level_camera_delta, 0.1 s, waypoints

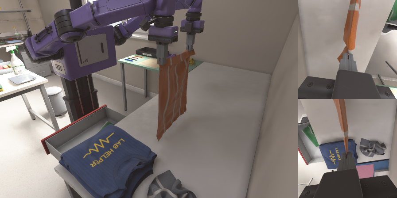R 50 192 614, 0 100 1, 81 0 -58, 3. L 199 191 823, 0 100 0, -81 0 58, 2. Base. Camera 1416, 0 50 86, 100 0 0

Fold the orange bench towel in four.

R500483500500500500498 L500483500500500500499 B501500500
